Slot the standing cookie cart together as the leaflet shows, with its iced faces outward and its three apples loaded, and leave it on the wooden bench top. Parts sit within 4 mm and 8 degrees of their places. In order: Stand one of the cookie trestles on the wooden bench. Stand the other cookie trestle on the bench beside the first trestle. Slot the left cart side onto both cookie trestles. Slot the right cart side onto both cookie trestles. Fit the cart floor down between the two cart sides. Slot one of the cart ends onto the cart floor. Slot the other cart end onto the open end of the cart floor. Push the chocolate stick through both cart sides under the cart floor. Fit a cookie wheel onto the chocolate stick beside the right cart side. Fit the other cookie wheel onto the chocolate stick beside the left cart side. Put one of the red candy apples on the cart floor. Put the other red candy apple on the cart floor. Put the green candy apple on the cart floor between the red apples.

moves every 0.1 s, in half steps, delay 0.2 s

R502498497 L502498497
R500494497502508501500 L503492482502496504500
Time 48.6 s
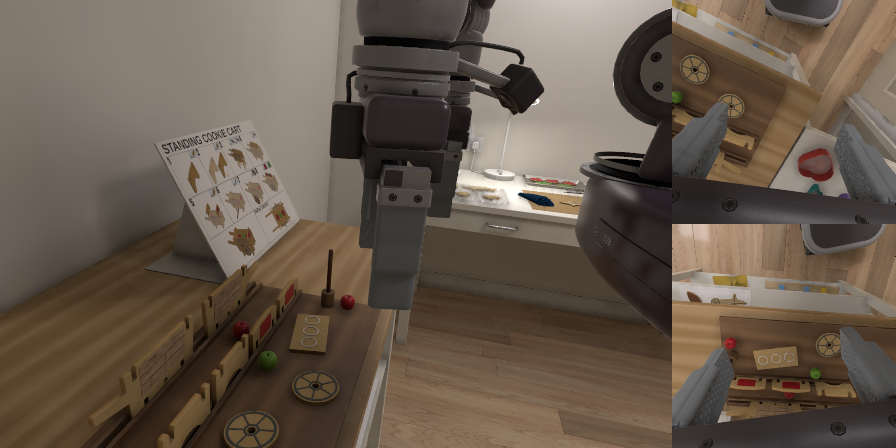C520 R534550398501600500502500400094e561431379 L511545330500600500501500400094e548437298

R496490495502518501496 L505484462507492507500
R491488489503526502500 L515486434507488507500
R484488484505532504491 L526500415504484505500
R475492480504536505500 L531512419500484503500
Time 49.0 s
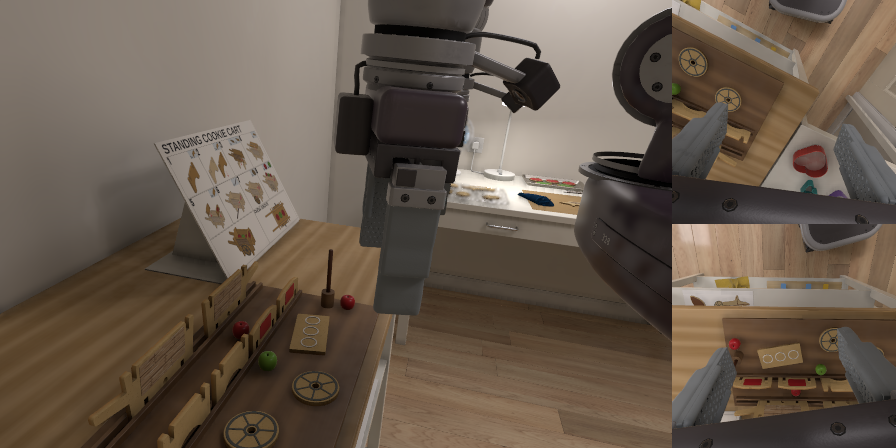C520 R533549398500600501490501401090e561430377 L512542322496600503506503400094e552433292

R464496474502536504491 L528520437498486499500
R457504471503536502500 L518516461
R450510467503536502490 L507508483498496499500
R445514460502536504500
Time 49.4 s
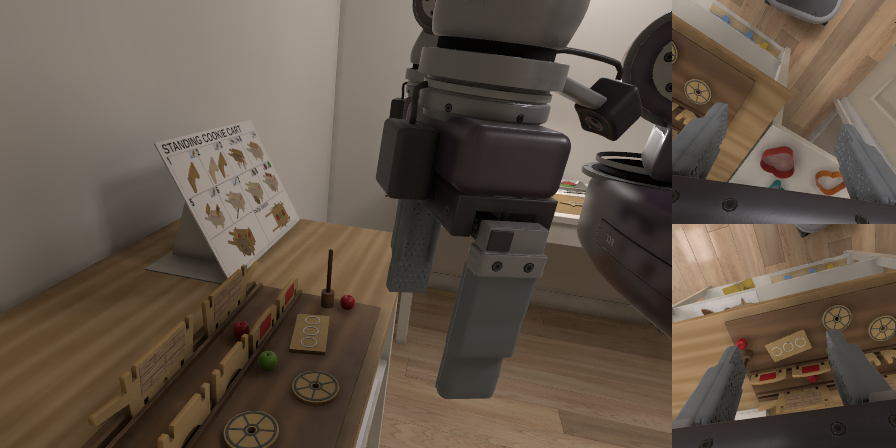C520 R526548393499600505463504407072e558431375 L517546309495600503516504401094e554431286

R440518457504536505491
R437522454504536505500 L503498500
R435526451501536506491
R431528448501536506500
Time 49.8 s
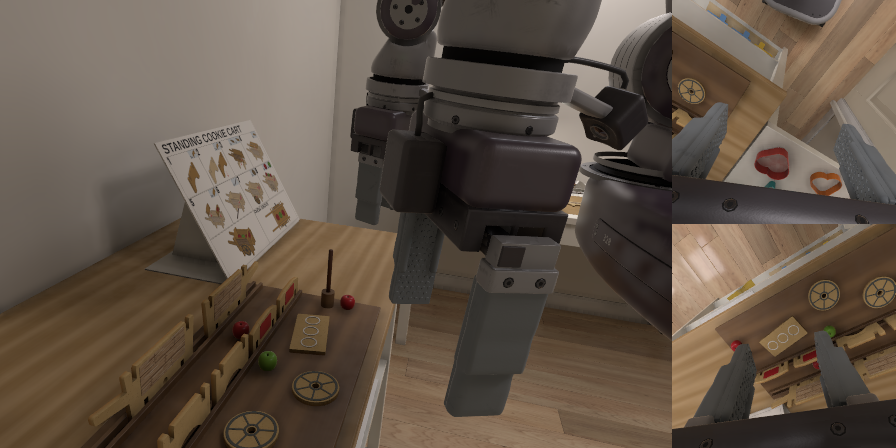C520 R513552384498600509440506421053e548435371 L517546309496600503517503401094e554431286

R429532449504538505491
R429536449504536505500
R428540446502536504497
R431540448502536504500
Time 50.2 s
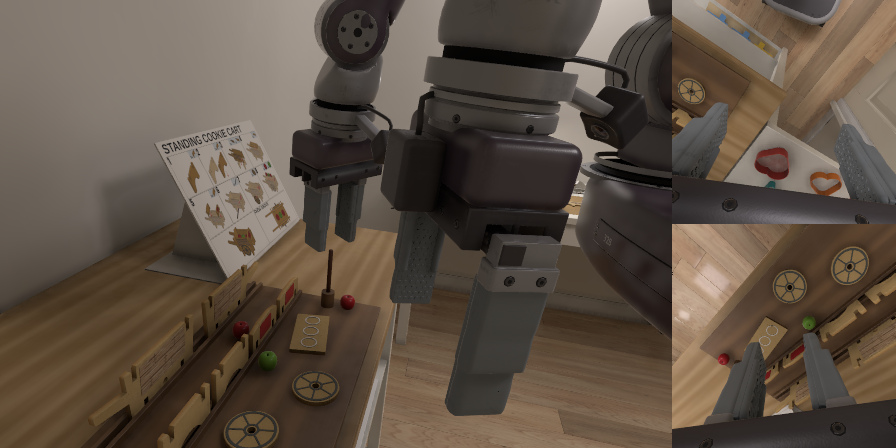C520 R497559374498599512420506440035e535443365 L517546309496600503517503401094e555431286

R432542451503536507500
R435544453503536507500
R438546456502536504500
R442548458502536504500
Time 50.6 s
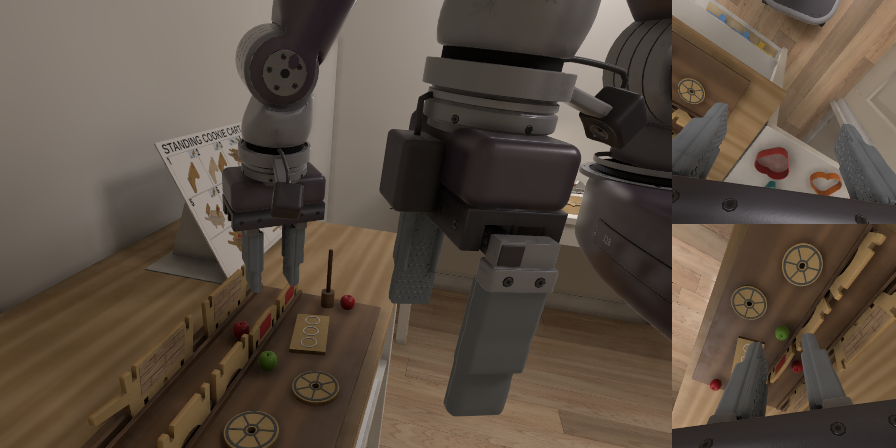C520 R482569363500599515407505464032e523455358 L517546309496600503517503401094e555431286

R446548461504536505500
R453548466504536505500
R459548471504536505500
R468548477504536505500
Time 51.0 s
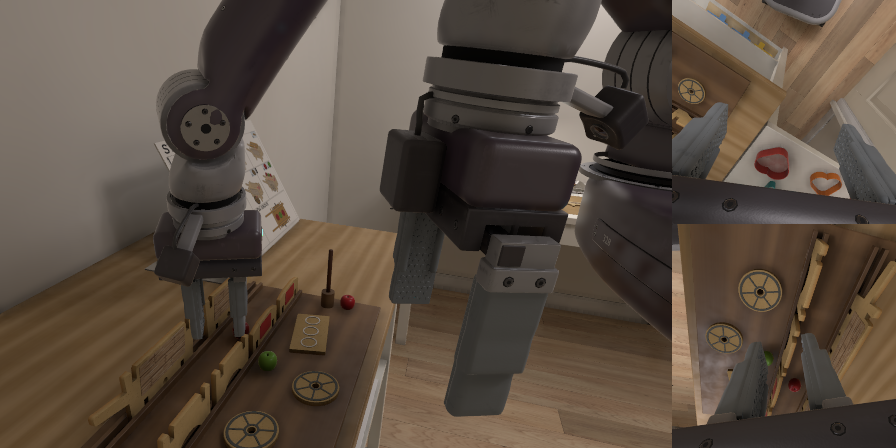C520 R469581354503598519400504495032e514470352 L517546309496600503517503401094e555431286

R476546482503536507500
R485542487501534506500
R492534494502526504500
R497522498502516501500
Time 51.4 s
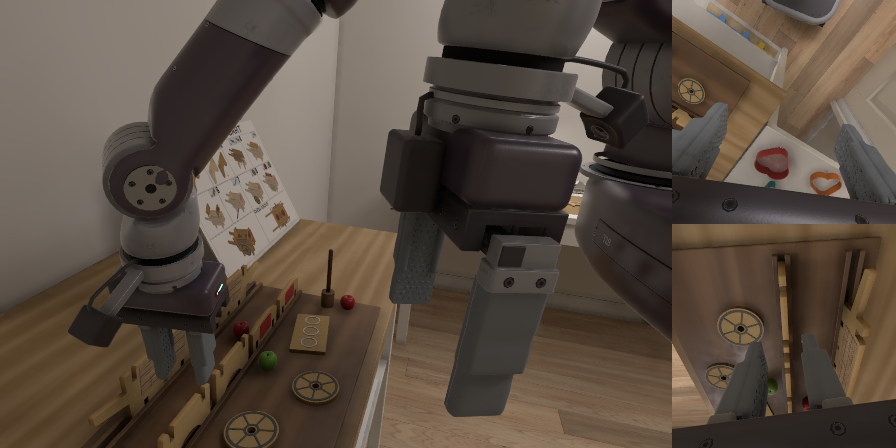C520 R464589351504598520402501518032e509483349 L517546309496600503517503401094e555431286

hold
R502500501499502502500
hold
R503498500
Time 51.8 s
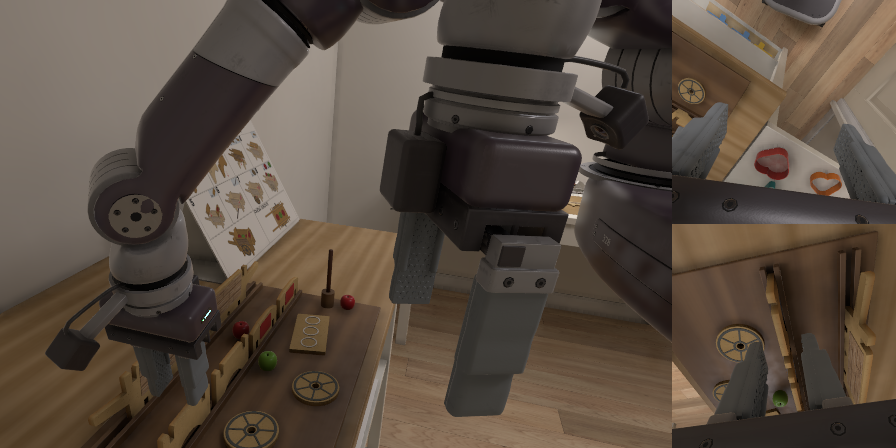C520 R464592350505598520403500525032e508486348 L517546309496600503517503401094e555431286

hold
hold
R503496500 L504498498
hold
hold
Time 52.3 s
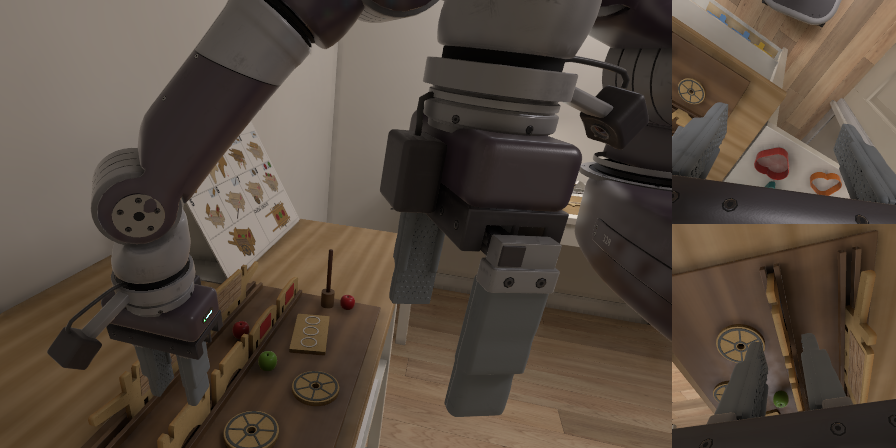C520 R464592350505598520403500525032e508486348 L517546308496600503517503401094e555431286

hold
R503500500500500500496
R504518501501498498500
R506536505501498498496
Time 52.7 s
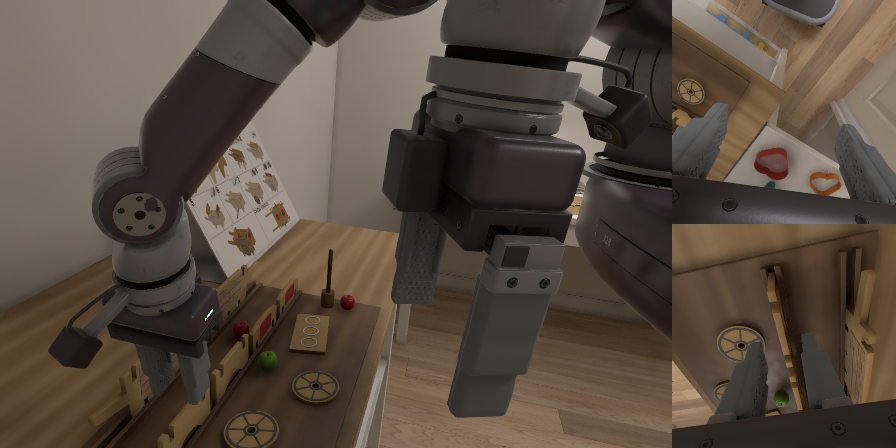C520 R464592350505598520403500525028e508486348 L517546308496600503517503401094e555431286

R506538505
R505532504502500501496
R502528501
R503526500500500500496
